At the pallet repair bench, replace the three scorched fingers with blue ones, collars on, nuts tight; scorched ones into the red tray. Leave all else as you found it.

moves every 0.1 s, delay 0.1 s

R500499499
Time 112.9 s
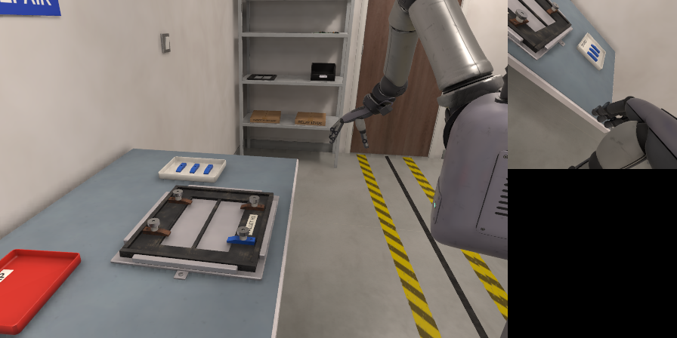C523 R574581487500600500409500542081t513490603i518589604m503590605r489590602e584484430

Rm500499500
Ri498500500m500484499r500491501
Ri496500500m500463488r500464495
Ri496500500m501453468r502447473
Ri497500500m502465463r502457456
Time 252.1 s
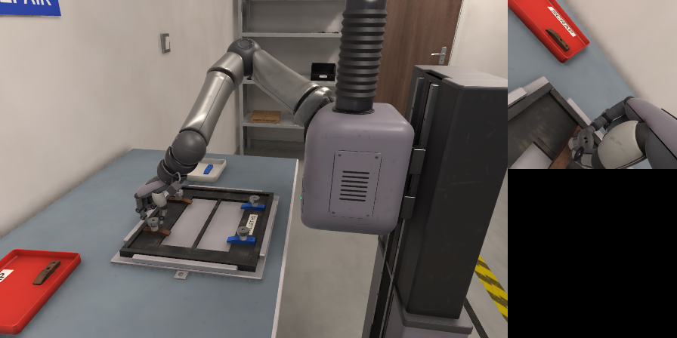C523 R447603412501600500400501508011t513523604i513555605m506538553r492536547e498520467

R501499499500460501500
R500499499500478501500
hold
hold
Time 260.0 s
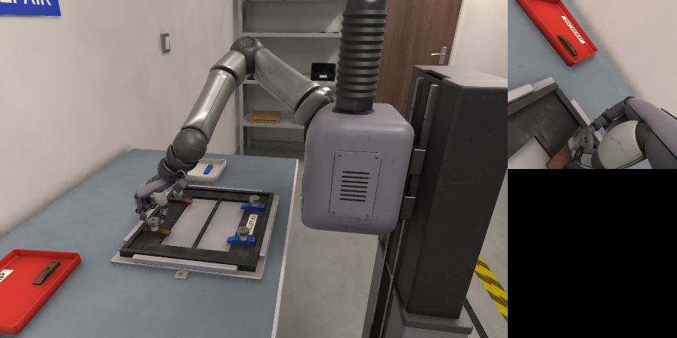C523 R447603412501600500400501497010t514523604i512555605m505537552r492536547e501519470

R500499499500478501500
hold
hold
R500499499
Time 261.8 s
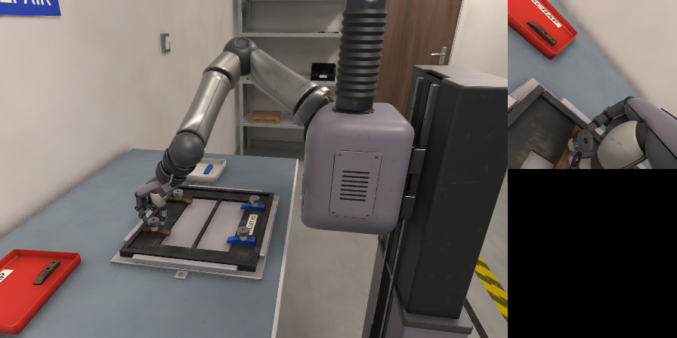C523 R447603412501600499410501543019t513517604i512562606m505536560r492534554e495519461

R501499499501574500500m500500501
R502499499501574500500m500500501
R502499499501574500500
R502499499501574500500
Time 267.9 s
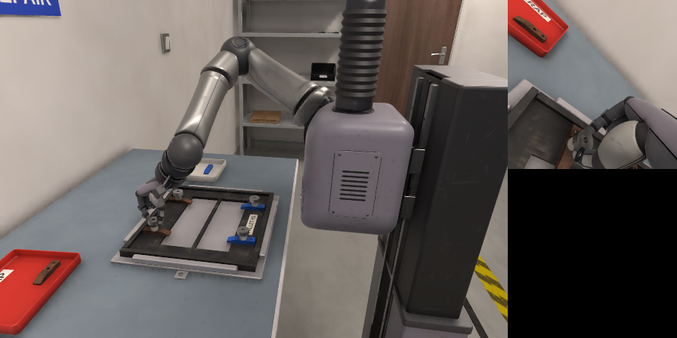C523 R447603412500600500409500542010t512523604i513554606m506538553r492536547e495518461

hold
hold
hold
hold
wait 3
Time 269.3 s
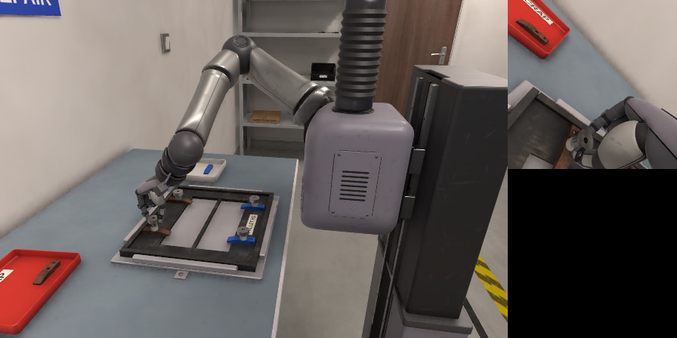C523 R448602412500600500409500541010t512523604i513554606m506538553r492536547e495518462

R517487506500512500500
R533491513500523500500
R546501518501533500500
R549512520501535500500
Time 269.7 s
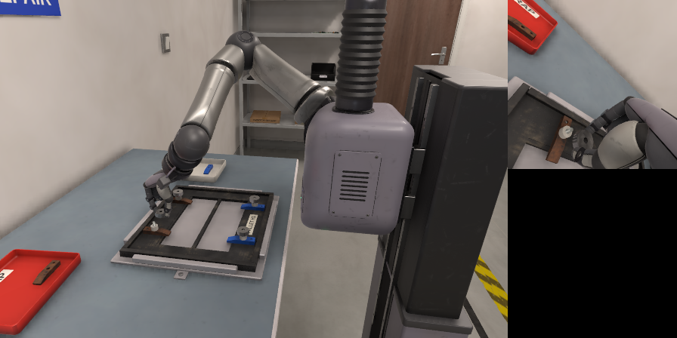C523 R453598415500600499415501553010t512523604i513554606m506538553r492536547e498515463

R537521515501527500500e491509496
R522526508
R509525503
R503522500
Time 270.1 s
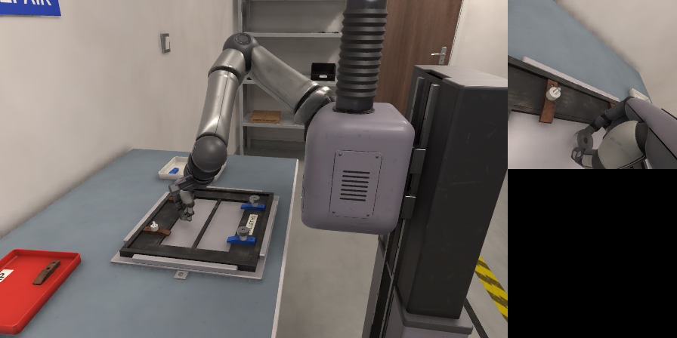C523 R464605419500600500433500574010t512523604i513554606m506538553r492536547e496517462

R501516500
R500511499
R500507499
R500503499
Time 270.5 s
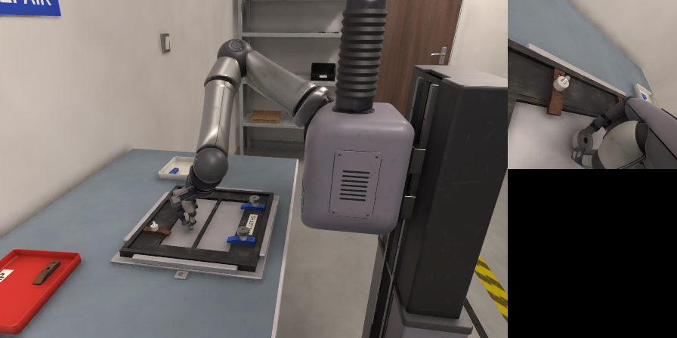C523 R465610420500600500434500575010t512523604i513554606m506538553r492536547e493520460

hold
hold
Rt501513497i502487496r500501500
R501498499t501504499i501495499r500501500
Rt500499500i500501500r500499500
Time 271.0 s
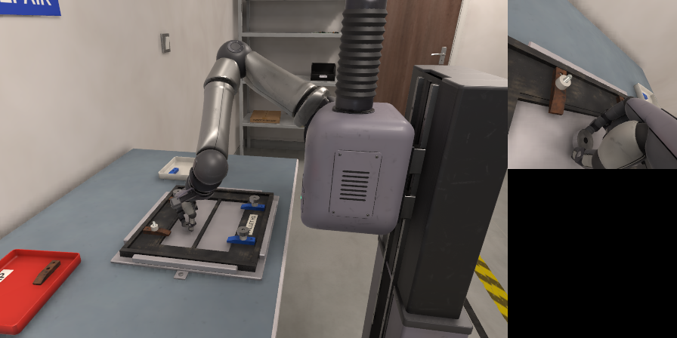C523 R465611420500600500434500575010t512523604i513554606m506538553r492536547e493521460

R500497499t500498500i500502500r500499500
R500495499t500497500i500503500
R500492499t500496500i500504500
R500488499t500495500i500506500m500499504r500499504
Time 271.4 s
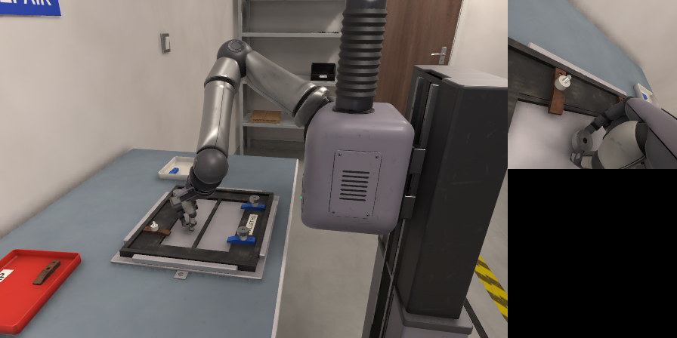C523 R465610420500600500434500575014t512520604i513557606m506538553r492535547e493520460

R501483500t501498500m500498506
R501476500i500502499m500499506r500499505
R498471499500503500500m500500505r500500505
R484473492500513500500m500501504r500500504
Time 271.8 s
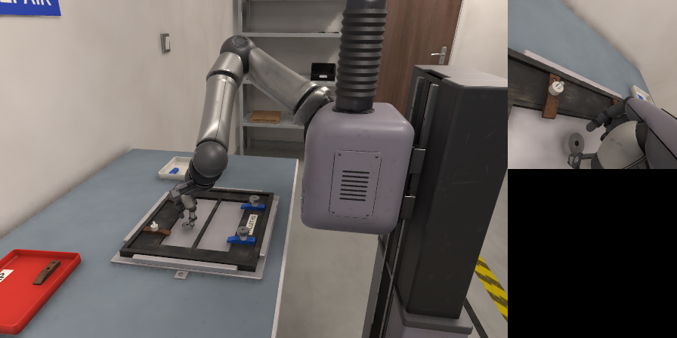C523 R465605420500600500434500575019t512517604i513562606m506536558r492534551e495517461

R467480485500524500500
R454489479500533500500
R451499477500536500500
R464509483500527500500
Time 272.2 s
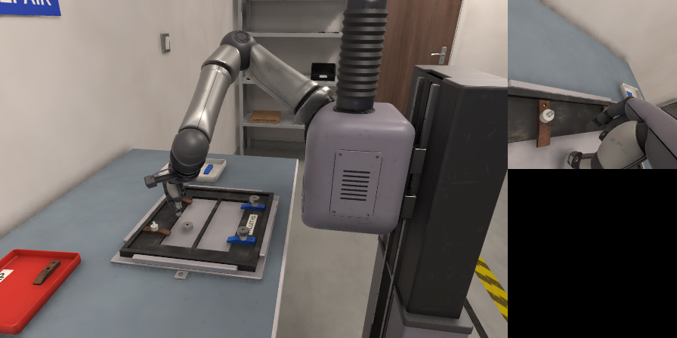C523 R457598417500600500450500587020t513517604i513562605m506537562r492534555e493516455

R481516490500516500500
R493519496
R499518499
R500514499
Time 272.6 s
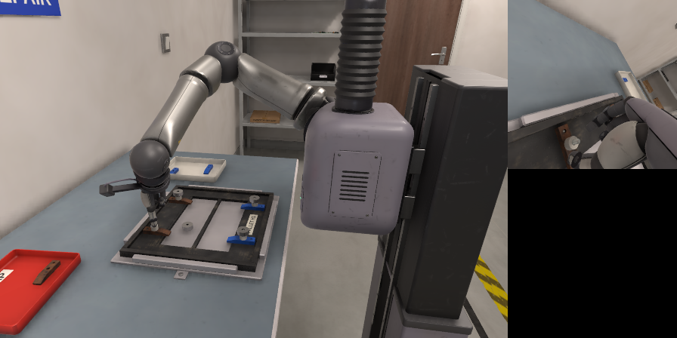C523 R448602412501600500472500596020t513517604i513562605m506537562r492534555e487521446

R501509499
R501505499
hold
hold
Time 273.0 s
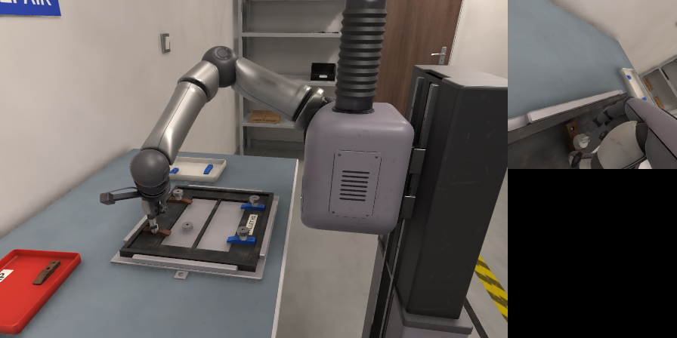C523 R448606412500600500473500596020t513517604i513562605m506537562r492534555e486523445

hold
hold
R500500500t500505500i500496500
R499499500
hold
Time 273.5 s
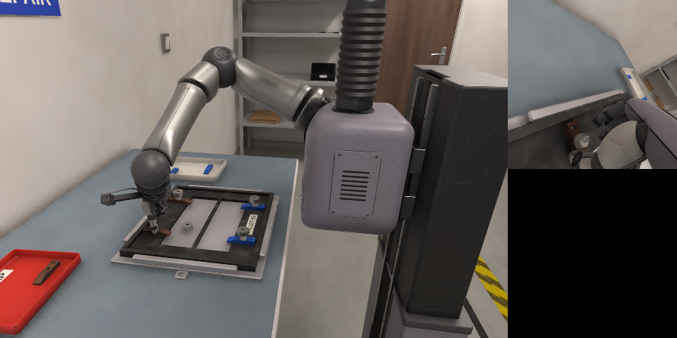C523 R448606412500600500472500596016t513519604i513560605m506537562r492534555e485523445

Rt500504500i500496500
hold
Rt500504500i500496500
Rt500504500i500496500
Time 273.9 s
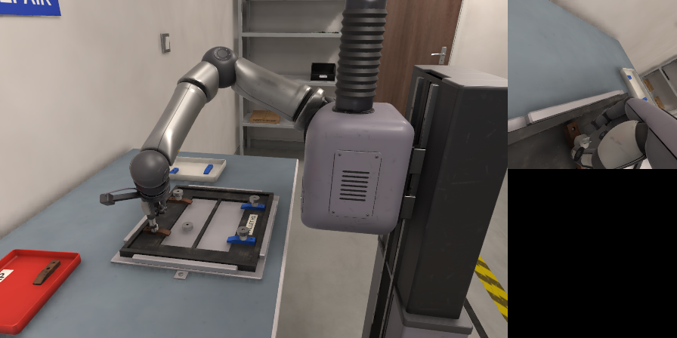C523 R447606412500600500472500596010t513524604i513556605m506537562r492534555e485523445

Ri500496500
Rt499504500i500496500
Rt499504500i500496500
Rt500501500i500499500
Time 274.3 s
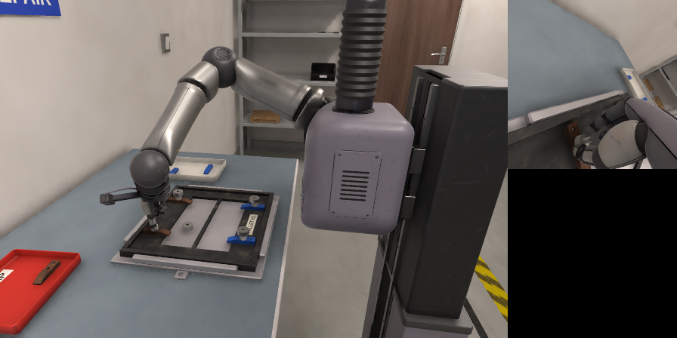C523 R447606412500600500472500596005t513527605i513552605m506537562r492534555e485523445

Rt501505498i501495498m500500499r500500499
Rt501508497i501492497m500500497r500500497
hold
R500498499t501509498m500500497
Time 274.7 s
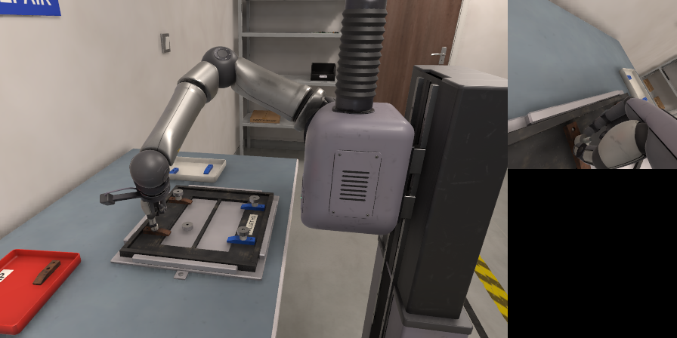C523 R447606412500600500472500596004t513528604i513551605m506537560r492534553e485523445

R500495499m500500497r500500498
R500491499r500500498
R501487500m500500497r500500498
R501482500
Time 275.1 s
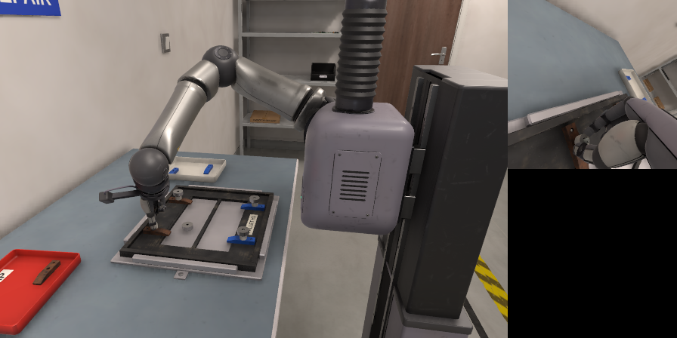C523 R447605412500600500472500596003t513528604i513551605m506537557r492534551e486523445

R501479501i501492498m500500498r500500498
R501481504500502500500m500500498
R503486510500505500500
R504492521500510500500m500501498r500501498
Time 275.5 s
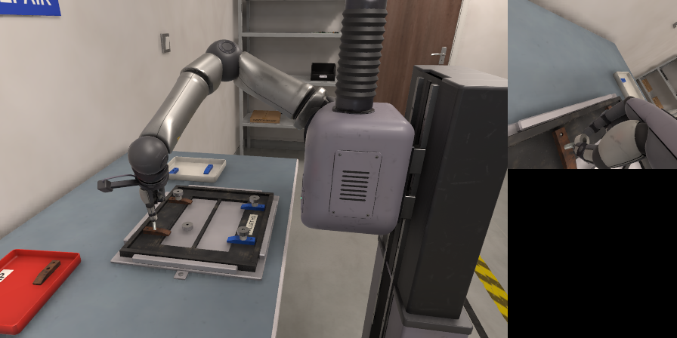C523 R447599413500600500473500596003t513528604i513551605m506537554r492534549e487520447

R506497531500515500500
R507506538500518500500
R507514539500519500500
R506520533501516500500r499501500
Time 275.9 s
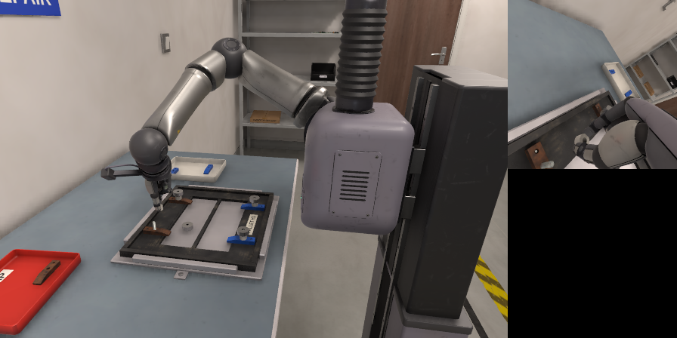C523 R449599423500600499489501599004t513528604i513551605m506538553r492535547e490519452

R505522525501513500500
R503521514
R502518507
R501514502
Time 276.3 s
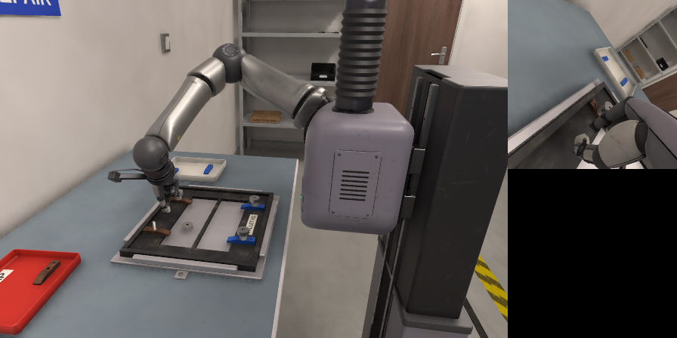C523 R450606431500600500502500600004t513528604i513551605m506538553r491536547e490522456

R501510500
hold
hold
hold
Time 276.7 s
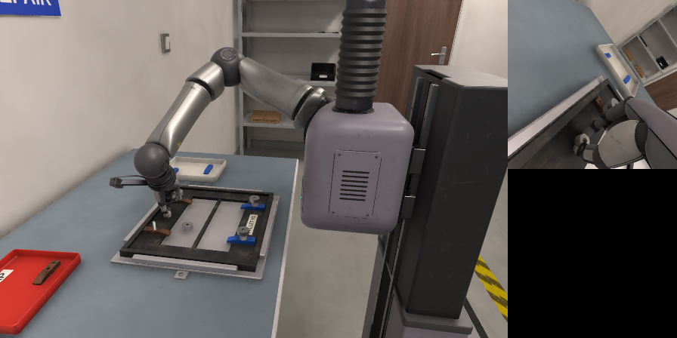C523 R450609431500600500503500600004t513528604i513551605m506538553r491536547e489524456

Rt501506498i501494498
R500499499t500502499i500498499
R500498499t500499500i500501500
Rt500498500i500502500
R500496499t500497500i500503500
R501494499t500496500i500504500
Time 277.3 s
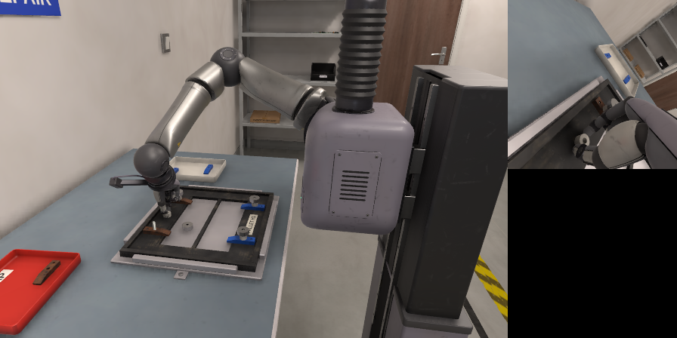C523 R450609431500600500503500600007t513526604i513553605m506538553r491536547e489524456

R501490499t500494500i500505500m500499504r500499504e503499504
R501487499m500498506r501498505e504497505
R500483499m499499507r501498506e505494504
R500479496500501500500m499500505r500499504
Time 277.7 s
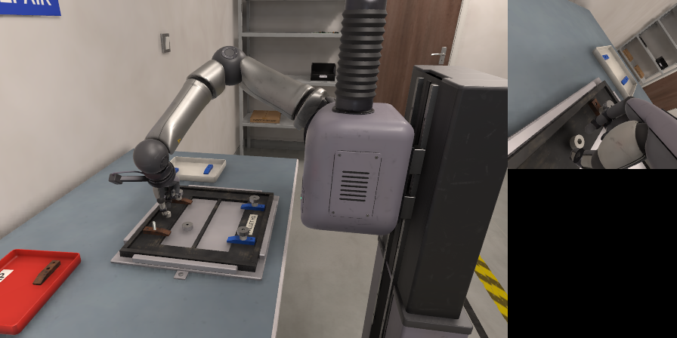C523 R450606431500600500502500600014t513521604i513558605m506536557r492534551e490524457

R498478481500504500500m500500504r500500503
R495479464500507500500m500500502
R493485450500510500500
R492495446500511500500
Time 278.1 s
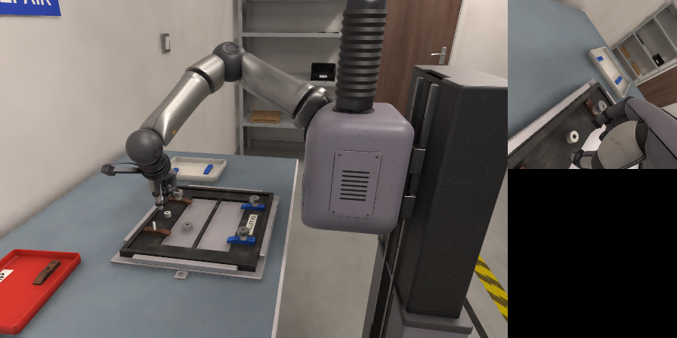C523 R449599425500600500507500600015t512520604i513559605m505536562r492534555e490521454

R495509458m500500501
R498521476500505500500
R500525490
R500524498
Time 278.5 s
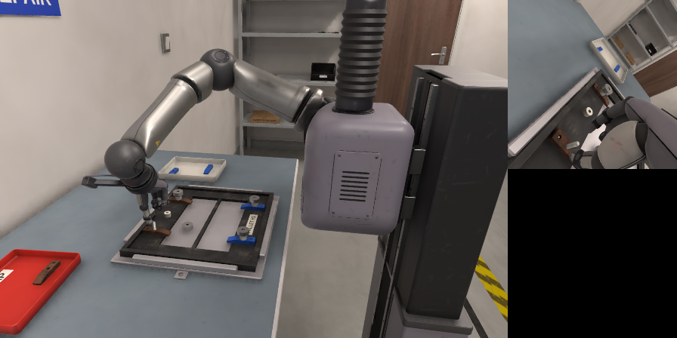C523 R448602412500600500516500599015t512520604i513559605m505536562r492534555e484524443

R500519499
R501514499
R501508499
hold
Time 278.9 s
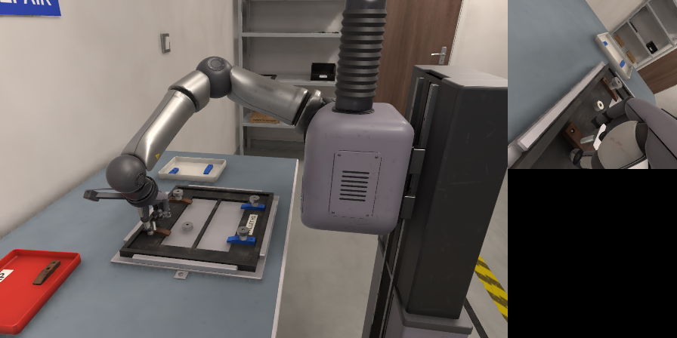C523 R447608412500600500516500599015t512520604i513559605m505536562r492534555e483528441

hold
hold
Rt500504500i500496500
Rt500505500
Rt500505500i500496500
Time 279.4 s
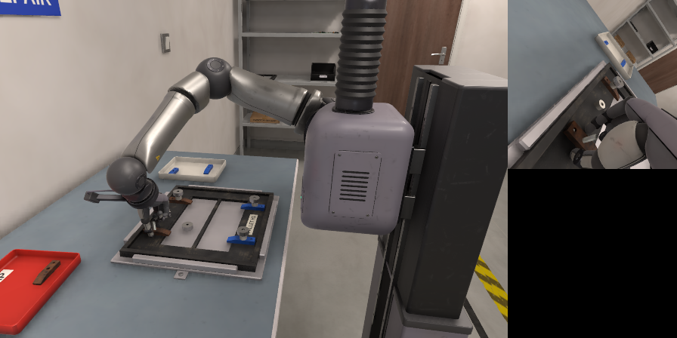C523 R448609412500600500516500599012t513522604i513557605m505536562r492534555e482529441

Rt500504500i500495500
Rt500504500i500495500
Rt500504500i500495500
Rt500501499i500498499
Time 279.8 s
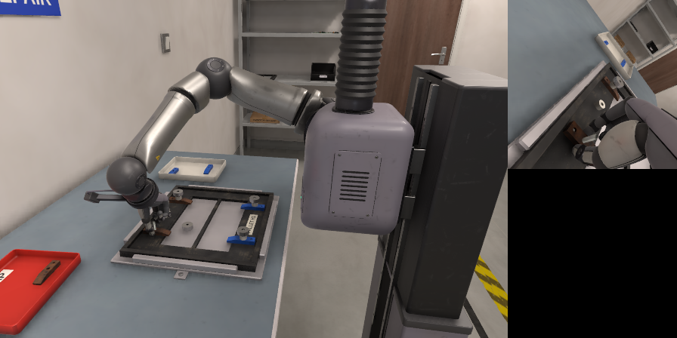C523 R448609412500600500516500599006t513526605i513552606m505536562r492534555e482529441

Rt501505498i501494498m500500499r500500499
Rt501510497i502490497m500500497r500500497
hold
Rm500500497
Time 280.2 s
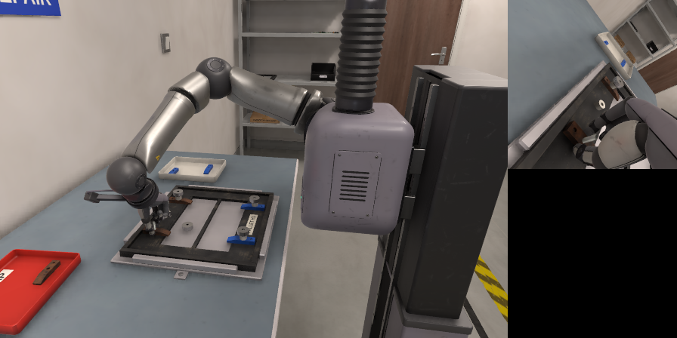C523 R448609412500600500516500599004t513527604i513551605m505536561r492534553e482529441

R501497500i501491497m500500497r500500498
R501493500r500500498
R501487500m500500497r500500498
R500481499
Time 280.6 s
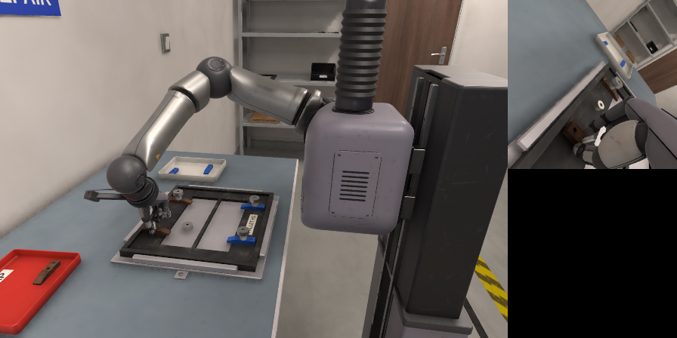C523 R448608412500600500516500599004t513527604i513551605m505536557r492534551e483528441

R500475499m500500497r500500498
R500470498500499500500
R496472494500495500500
R490476488500488500500m500501498r500501499
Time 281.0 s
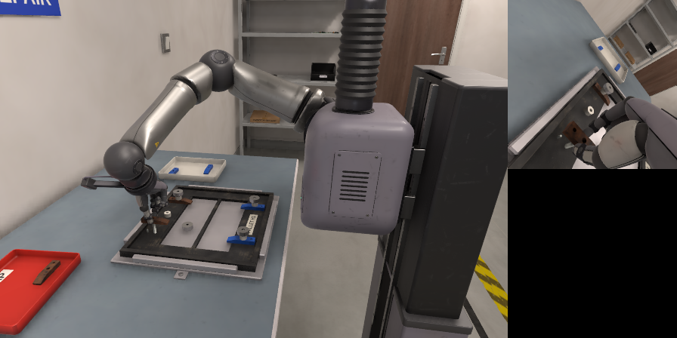C523 R447600412500600500515500599004t513527604i513551605m505536554r492534549e484525442

R479481477500477500500
R470485466500467500500
R462487457500458500500r500501499
R458489453500454500500
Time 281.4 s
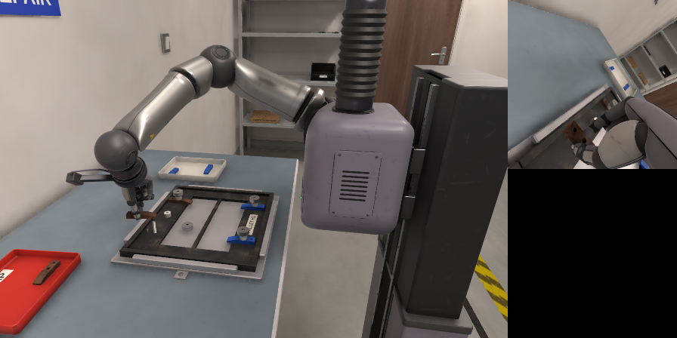C523 R442595407500600500496500600005t513527604i513551605m505537553r492535548e485522438

R456492451500451501500
R455495450500450501500
R455500450500450501500
R455506450500450501500
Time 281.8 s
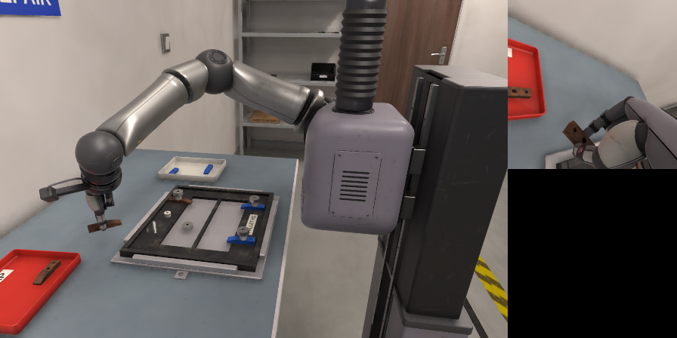C523 R427592390501600500442501581005t513527604i513551605m505537553r492536547e483524430

R455515450500450501500
R455521450500450501500
R456523452499451501500
R459522455499454501500
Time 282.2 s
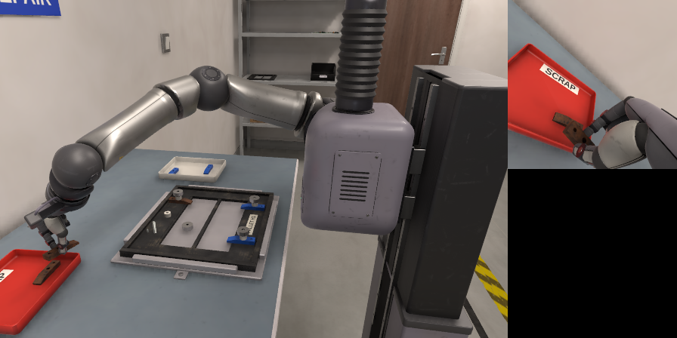C523 R413596374501600501408501539005t513527604i513551605m505537553r492536547e481531423

R466517463499462501500
R475512473499472502500
R485507484499483501500
hold
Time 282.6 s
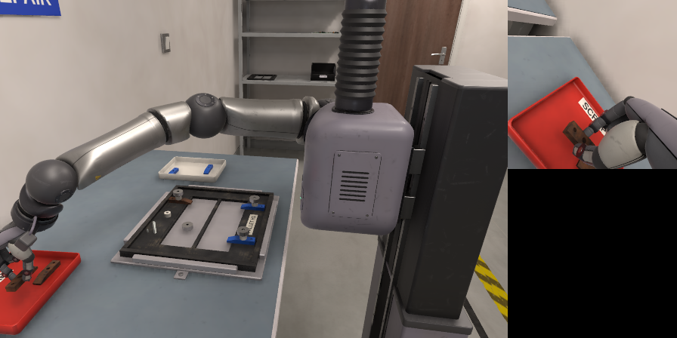C523 R402602362501600500400501500005t513527604i513551605m505537553r492536547e479543415

R497501497500497501500
hold
hold
hold
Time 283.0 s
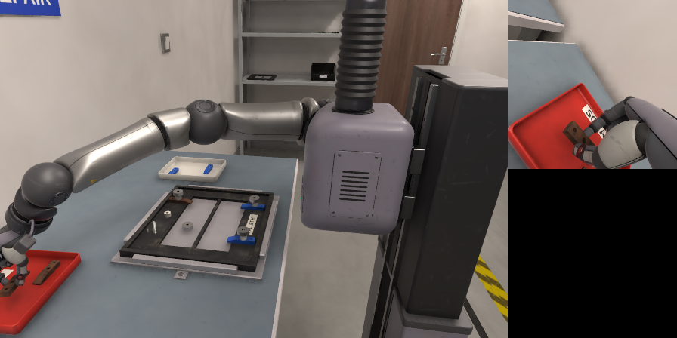C523 R401603361500600500400500495005t513527604i513551605m505537553r492536547e480546412

R501503500
R502508500
R502514500
R501518500
R500518500
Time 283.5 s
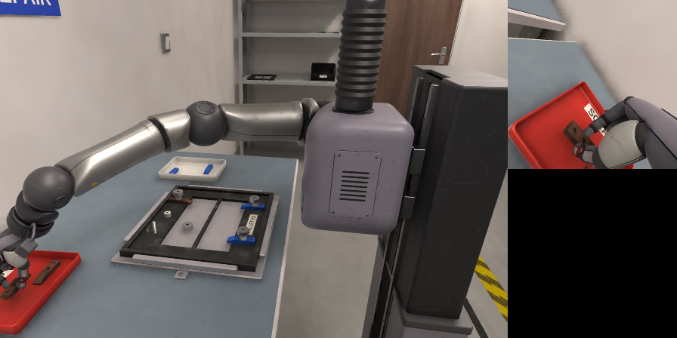C523 R401605361500600500400500495005t513527604i513551605m505537553r492536547e480547412

R501517500
R501513500
R501509500
hold
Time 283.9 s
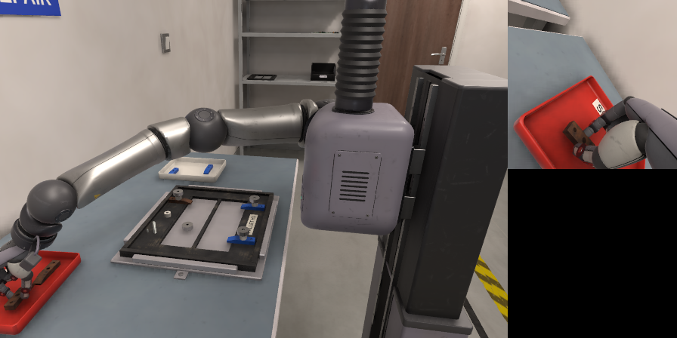C523 R401610361500600500400500495005t513527604i513551605m505537553r492536547e480550412

hold
hold
hold
Rt500505499i500495499
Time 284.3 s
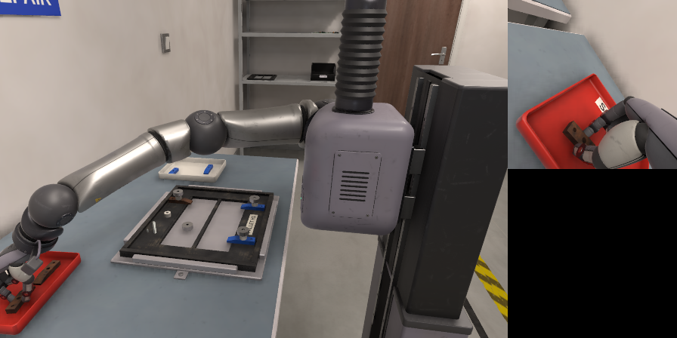C523 R401612361500600500400500495005t513527604i513551605m505537553r492536547e480551411

Rt500501500i500499500
R501498500t500499500i500501500
R501497500t500497500i500503500
R500496500t500496500i500504500
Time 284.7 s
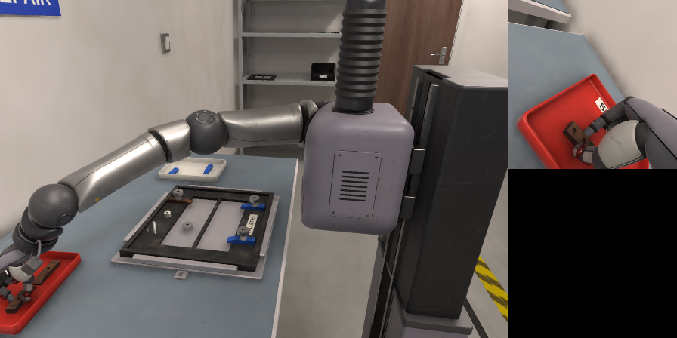C523 R401612361500600500400500495007t513525605i513552606m506537553r492536547e480551411

R500494500t500495500i500506500m500500502r500499502
R501491500m500498503r500499504
R501487499m500498506r500498505
R501482500m500499506r500499505
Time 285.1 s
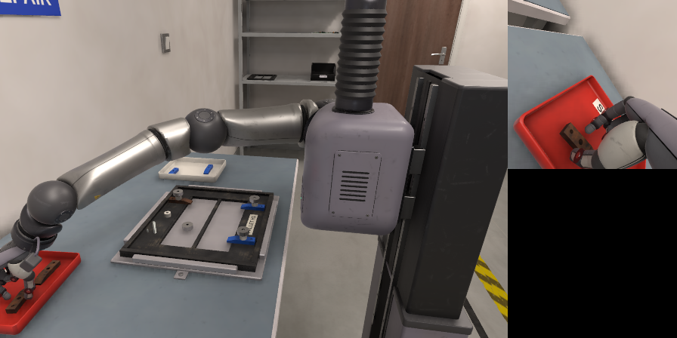C523 R401610361500600500400500495014t512521605i513558606m506536555r492535550e480550412

R501478501500501500500m500500505r500499504
R504474507500505500500m500501504r500500503
R508472515500510500500m500500502
R514470530500519500500m500501501
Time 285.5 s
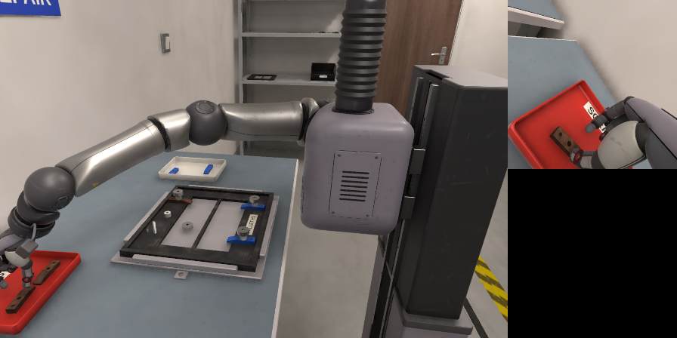C523 R401603362500600500400500498015t512520605i513559606m506536561r492534555e479546413

R520471544500528500500
R525476555500535500500
R528482561500539500500
R530488564500541500500
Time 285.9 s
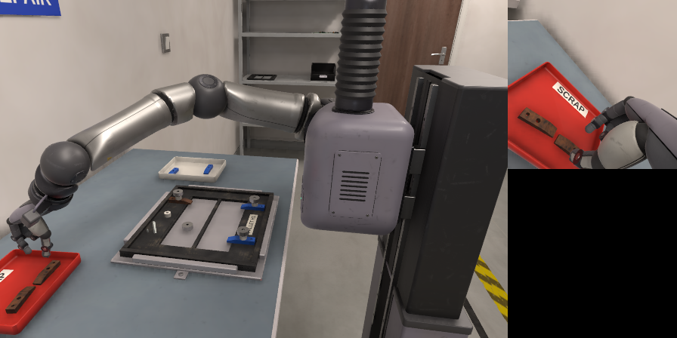C523 R407595375500600500404500527015t512520605i513559606m506537562r492534555e480535423

R530491565500542500500
R530493565500542500500
R530494565501543499500
R530494565501543499500
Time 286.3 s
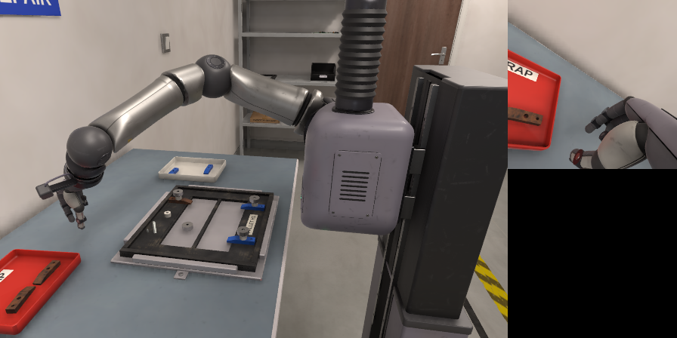C523 R416592396499600499425500566015t512520605i513559606m506537562r492534555e482527434

R530495565501543499500
R530496565500542499500
R530497565500542499500
R530498565500542499500
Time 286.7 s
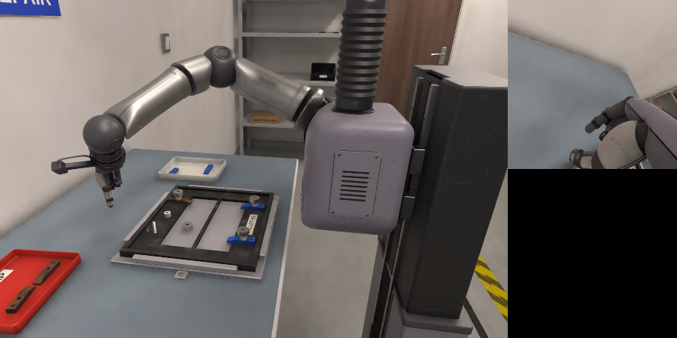C523 R425591417500600499463500593015t512520605i513559606m506537562r492534555e485523444

R530498564501542499500
R530499564501542500500
R530500564501542500500
R530501564500542500500
